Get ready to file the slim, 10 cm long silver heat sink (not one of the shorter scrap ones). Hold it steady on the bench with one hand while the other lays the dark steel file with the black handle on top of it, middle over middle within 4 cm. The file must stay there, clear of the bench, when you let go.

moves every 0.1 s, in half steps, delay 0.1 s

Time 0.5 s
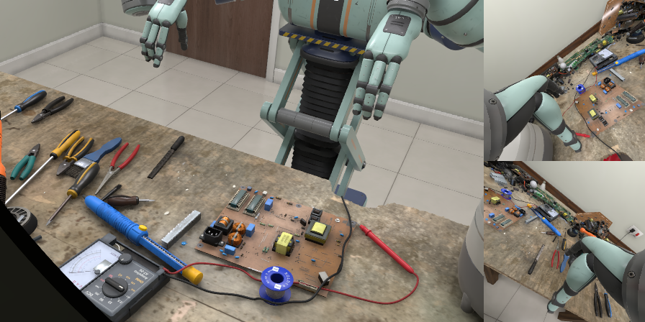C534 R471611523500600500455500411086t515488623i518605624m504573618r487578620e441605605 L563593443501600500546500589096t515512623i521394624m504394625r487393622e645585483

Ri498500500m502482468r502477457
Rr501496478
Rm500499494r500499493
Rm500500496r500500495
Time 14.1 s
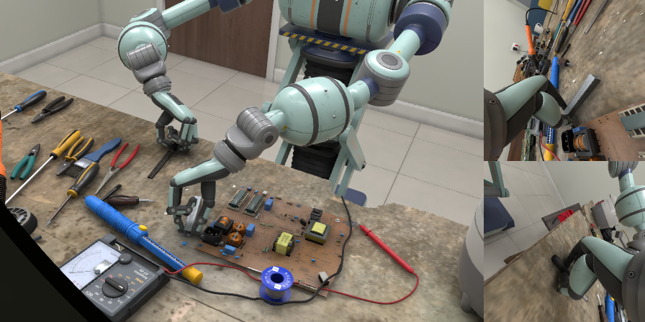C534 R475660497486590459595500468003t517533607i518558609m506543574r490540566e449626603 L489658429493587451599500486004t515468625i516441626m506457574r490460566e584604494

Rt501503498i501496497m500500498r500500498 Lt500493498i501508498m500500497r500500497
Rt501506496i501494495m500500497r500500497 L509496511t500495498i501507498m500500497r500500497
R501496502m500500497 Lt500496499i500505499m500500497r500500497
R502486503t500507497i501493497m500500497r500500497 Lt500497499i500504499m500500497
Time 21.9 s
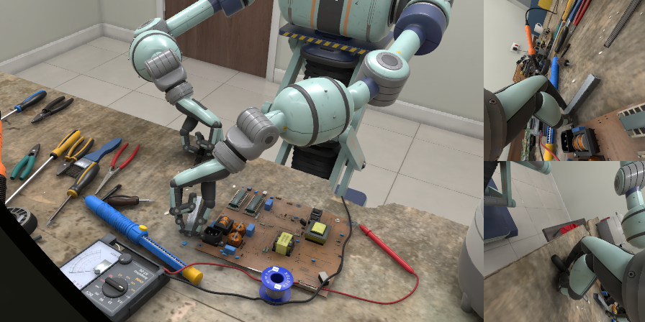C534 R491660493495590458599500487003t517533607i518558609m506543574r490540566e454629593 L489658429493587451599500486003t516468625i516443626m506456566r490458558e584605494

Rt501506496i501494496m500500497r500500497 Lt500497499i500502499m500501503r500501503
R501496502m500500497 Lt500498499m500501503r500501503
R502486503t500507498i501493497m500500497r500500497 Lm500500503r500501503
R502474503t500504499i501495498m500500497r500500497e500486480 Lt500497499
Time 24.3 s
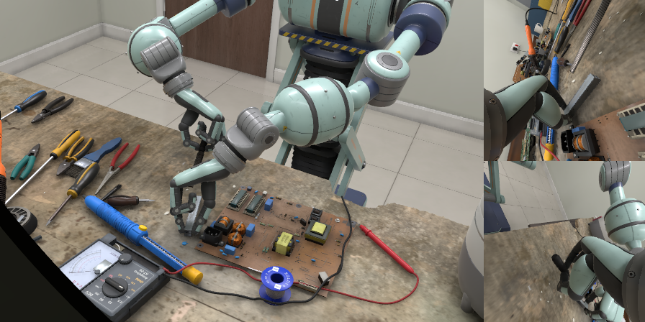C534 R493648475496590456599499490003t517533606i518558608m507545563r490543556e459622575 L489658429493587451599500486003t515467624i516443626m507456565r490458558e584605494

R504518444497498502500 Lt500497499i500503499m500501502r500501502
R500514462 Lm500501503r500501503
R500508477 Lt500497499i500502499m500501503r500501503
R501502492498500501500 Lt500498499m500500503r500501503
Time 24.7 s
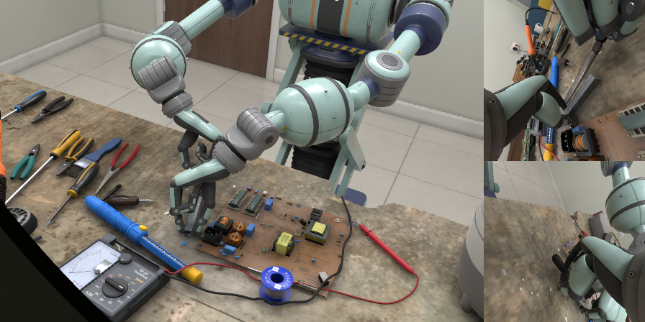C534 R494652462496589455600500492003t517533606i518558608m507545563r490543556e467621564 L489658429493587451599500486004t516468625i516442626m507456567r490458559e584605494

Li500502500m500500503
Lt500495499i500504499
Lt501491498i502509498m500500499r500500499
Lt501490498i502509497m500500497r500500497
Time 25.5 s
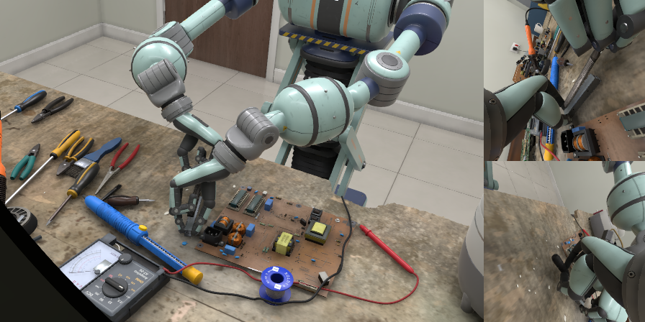C534 R494653461496589454600500492003t517533606i518558608m507545563r490543556e468621563 L489658429493587451599500486003t515467624i516443625m507456567r490459559e584605494

R500498490 Li500503499m500500502
R500500477499500498500 Lt500497499r500501502
R499500470 Lt500498499i500502499m500500503r500500502
R499500470 Lt500498500r500500502
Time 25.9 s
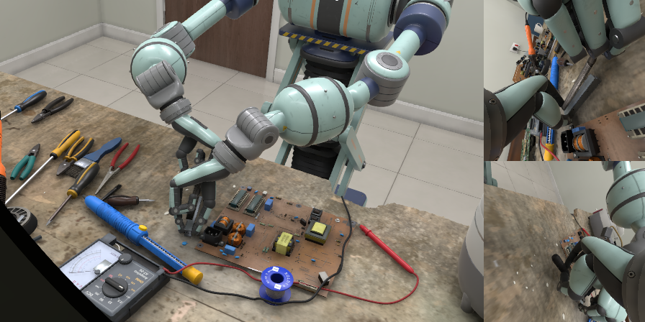C534 R494653458497589454600500492003t517533606i518558608m507545563r490543556e470620561 L489658429493587451599500486004t515468624i516442626m507456568r490459560e584605494

R499500476 Lt501496499i501504499
R499504483 Lt501492498i501507498m500500499r500500499
R500504490 Lt501491498i501508498m500500497r500500497
R502504496 Lt501492498i501507498
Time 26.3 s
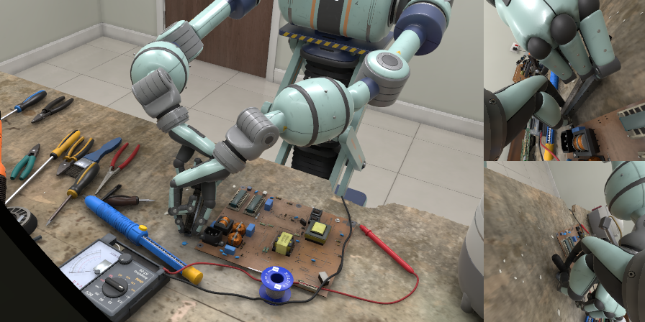C534 R493654452497589454600499492003t517533606i518558608m507545563r490543556e475617555 L489658429493587451599500486003t515468624i516442625m506456570r490459562e584605494

Lt501494499m500500497r500499498
Lt501495499i501505498
Lt500496499i500504499
Lt500497499i500503499m500500501r500500501
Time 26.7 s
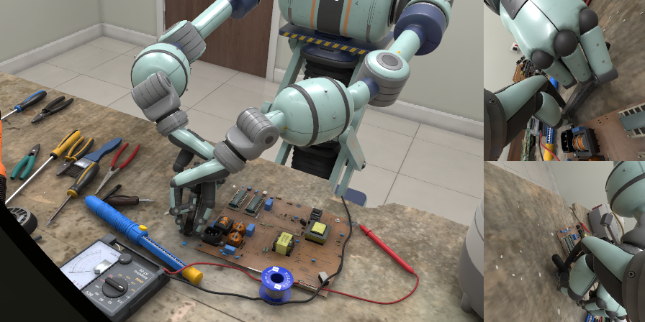C534 R493655451497589454600499492003t517533606i518558608m507545563r490543556e476616554 L489658429493587451599500486003t516468625i516443625m507456566r490458559e584605494

Li500502499m500500503r500501502
Lt500498499i500502499r500501503
Lm500500503r500501503
Lt500495499i500504499
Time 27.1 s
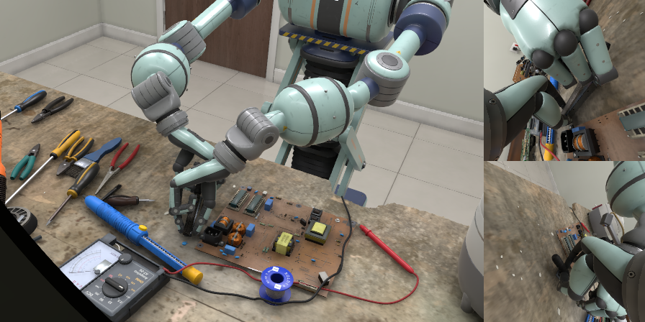C534 R493655451497589454600499492003t517533606i518558608m507545563r490543556e476616554 L489658429493587451599500486004t515468624i516442625m507456569r490459561e584605494

Lt501491498i502509498m500500499r500500499
R505500506 Lt501488497i502511497m500500497r500500497
R505502506498502501500 Lt501490497
Lt501493498i501508497m500500497r500500497
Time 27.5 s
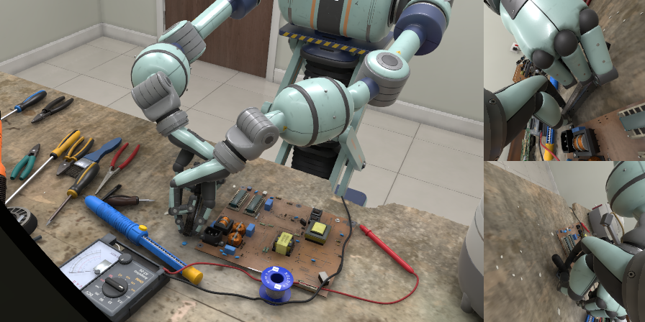C534 R494656451497589454600499492003t517533606i518558608m507545563r490543556e476617554 L489658429493587451599500486002t515467624i516443626m507456568r490459560e584605494

Rt500504498i501494497 Lt501495499i501506498r500499498
Rt500501499i500498499 Lt500496499i500504498
Rt500499500i500501500 Lt500497499i500503499m500500501r500499501
Li500502499m500500503r500500503
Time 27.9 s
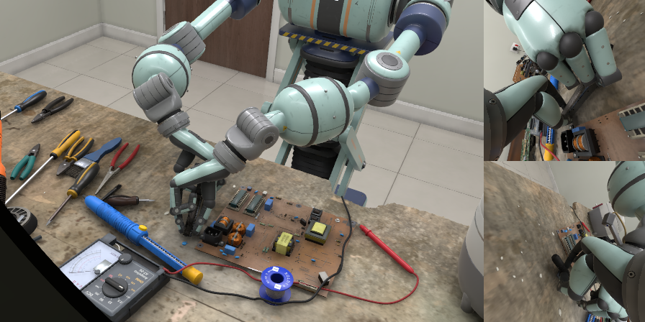C534 R494656451496589454600500491003t517533606i518558608m507545563r490543556e476617554 L489658429493587451599500486003t516468624i516443625m507456566r490459558e584605494

Rt500498500i500501500
Ri500501500 Lt501495499i501504499
Rt500496500i499504500 Lt501493498i501507498
Rt500493501i499508499m500499504r500499503 Lt501491498i501509498m500500498r500500498
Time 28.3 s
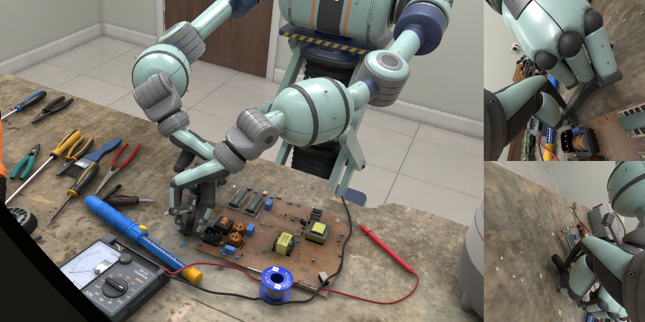C534 R494656451496589454600500491005t517532606i518559608m507545563r490543556e476617554 L489658429493587451599500486004t516468624i516442625m507456569r490459561e584605494

Rt500492501i499509499m500498507r500499505 Lm500500497
Rt499496500m500498508r500499505 Lt500492498r500500497
Rm500500506r500499506 Lt501494499i501506498m500499498r499499498
R504498505m500501504r500499505 Lt501496499i501504498r499499499
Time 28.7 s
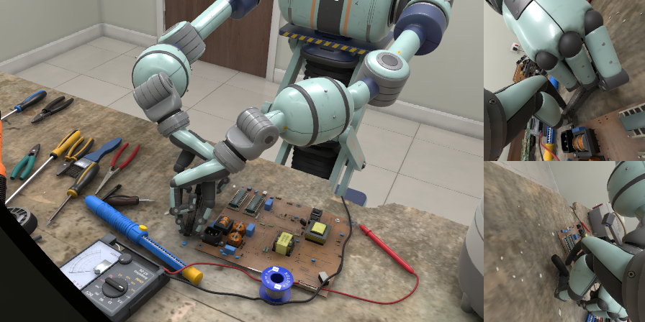C534 R494656451496589454600500491017t517524607i517568607m507543569r490542560e476617554 L489658429493587451599500486003t516467624i516443626m507456566r490459559e584605494

R503496508m500501503r500499504 Lt501497499m500500501r500500501
R504484512 Lt500497499i500502499m500501503r500501503
R502470519 Lt500498500i500502500m500500502r500501502
R505454529 Lt500499500i500501500m500500499r500500499
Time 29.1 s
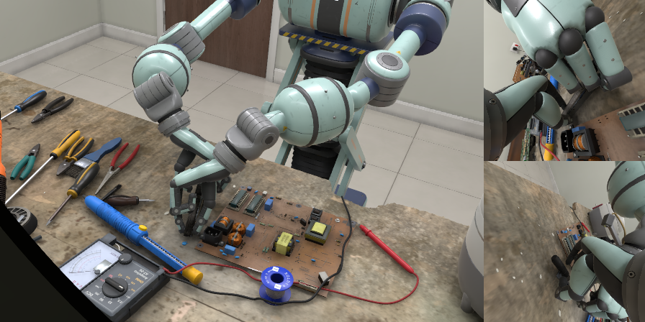C534 R494655452496589454600500491017t516524607i517569607m506544574r490540566e475617555 L489658429493587451599500486004t516468624i516443625m507456567r490458559e584605494

R508444539e477486513 Lt500501500i500501500r500499498
R510436555 Li500499500m500500498
R512434567500500497500 Lt500501500
R512442574 Lt500501500i500498500
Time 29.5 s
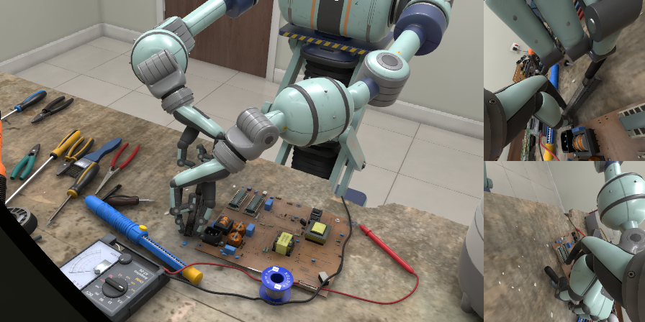C534 R495644459496588453600500491017t516524607i517569607m506544574r490540566e468616561 L489658429493587451599500486006t516469625i516442626m507456566r490458558e584605494

R511456573 Lt500503500i500496500
R511470563 Lt500506500i499492500m500500502r500501502
R510478548 Lt500507500i499490500r500501505
R505488526 Lt499504500m500503505r500501505
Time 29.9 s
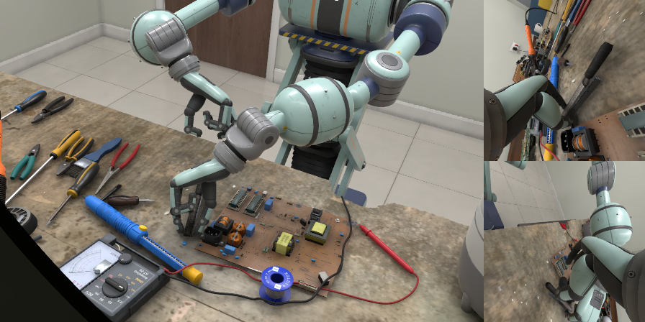C534 R497634474496588453600499491017t516524607i517569607m506544574r490540566e458617572 L489658429493587451599500486013t516474625i515436626m507456566r490458559e584605494

R503496510 L509490511498500501500m499502505r500501505
L509478511
L510462510m500500502r500501502
L511440511m500499502r500500501
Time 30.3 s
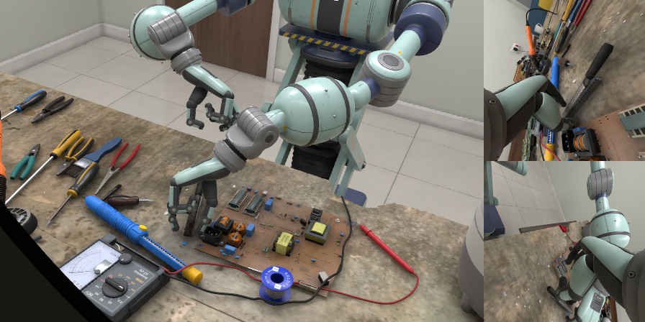C534 R497634476497589454600499491017t516524607i517569607m506544574r490540566e458617573 L489657429493587451599500486017t515476625i515430626m506458571r490460565e585604494

L514426512e499464496
L521418511r500500501
L526416510m500499502
L528430506
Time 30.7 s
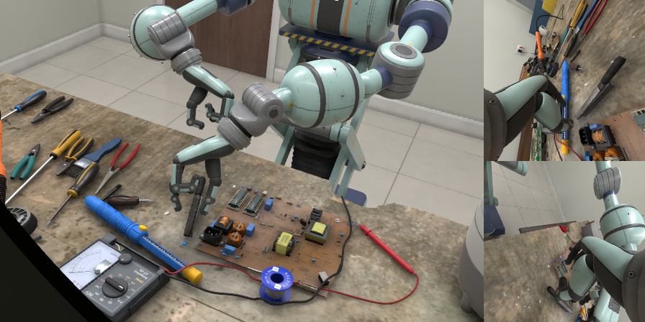C534 R497634476497589454600499491017t516524607i517569607m506544574r490540566e458617573 L491643429493586450599500486018t515476625i515430626m506457573r490460566e590597490

L524448502
L517472502
hold
hold
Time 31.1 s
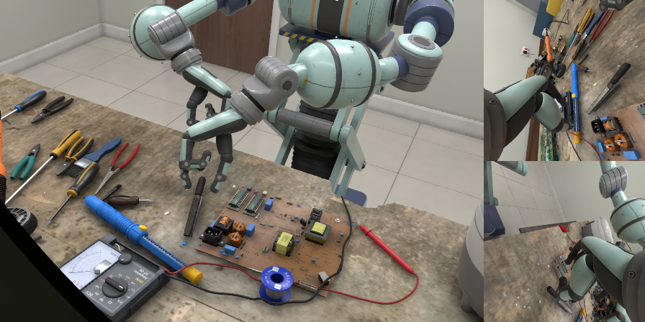C534 R497634476497589454600499491017t516524607i517569607m506544574r490540566e458617573 L495633429493586450599500486018t515476625i515430626m506457574r490460566e595592487

L504498505
hold
hold
hold
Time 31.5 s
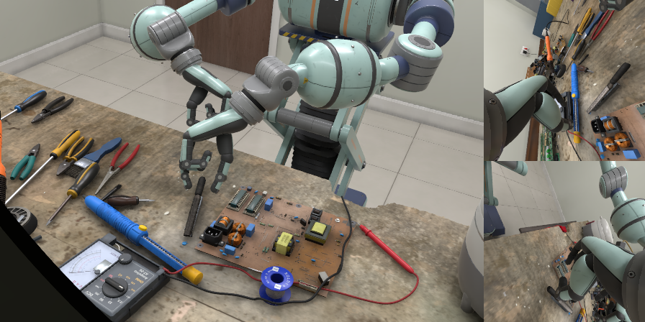C534 R497634476497589454600499491017t516524607i517569607m506544574r490540566e458617573 L495633429493587450599500486018t515476625i515430626m506457574r490460566e595592487

hold
hold
hold
hold
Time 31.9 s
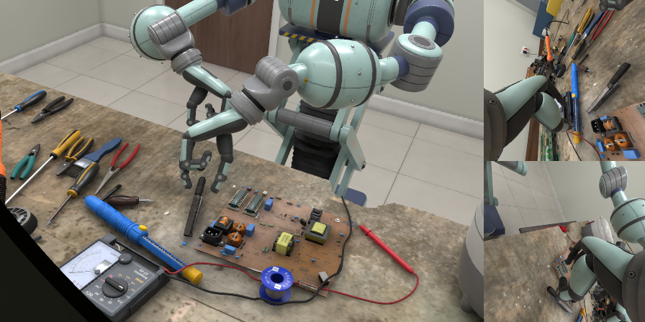C534 R497634476497589454600499491017t516524607i517569607m506544574r490540566e458617573 L495633429493587450599500486018t515476625i515430626m506457574r490460566e595592487

hold
hold
hold
hold
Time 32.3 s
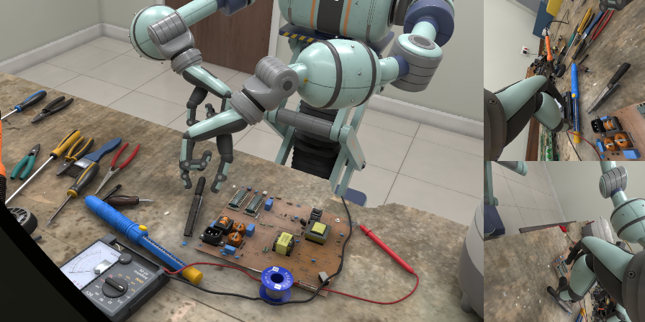C534 R497634476497589454600499491017t516524607i517569607m506544574r490540566e458617573 L495633429493587450599500486018t515476625i515430626m506457574r490460566e595592487

done
